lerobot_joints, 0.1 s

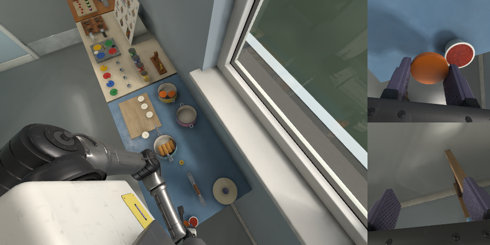R joints -36 29 -95 92 -41 -72 135, -289 -110 41, 0 0 -100, 42 91 0, 94. L joints 14 -1 -103 95 12 -95 -32, 53 -115 61, 3 4 -100, 70 -72 -1, 50. Torso joints 555. Base. Head 46 69. Camera 198 41 878, 25 26 -93, 72 -69 0
{"right_j1.pos": -36.3, "right_j2.pos": 28.6, "right_j3.pos": -94.7, "right_j4.pos": 92.1, "right_j5.pos": -40.9, "right_j6.pos": -72.2, "right_j7.pos": 135.4, "right_grip.pos": 100, "left_j1.pos": 13.6, "left_j2.pos": -1.1, "left_j3.pos": -103.2, "left_j4.pos": 95.0, "left_j5.pos": 12.2, "left_j6.pos": -95.3, "left_j7.pos": -31.6, "left_grip.pos": 54, "t1.pos": 555.0, "forward.pos": 0.0, "left.pos": 0.0, "turn_left.pos": 0.0, "pan.pos": 46.4, "tilt.pos": 68.8}

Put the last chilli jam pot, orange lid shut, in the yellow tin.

{"right_j1.pos": -36.3, "right_j2.pos": 28.5, "right_j3.pos": -94.8, "right_j4.pos": 92.0, "right_j5.pos": -40.9, "right_j6.pos": -72.2, "right_j7.pos": 135.4, "right_grip.pos": 100, "left_j1.pos": 15.6, "left_j2.pos": -5.9, "left_j3.pos": -101.3, "left_j4.pos": 90.0, "left_j5.pos": 13.6, "left_j6.pos": -97.5, "left_j7.pos": -33.6, "left_grip.pos": 43, "t1.pos": 555.0, "forward.pos": -0.1, "left.pos": -0.1, "turn_left.pos": 0.0, "pan.pos": 46.3, "tilt.pos": 68.8}
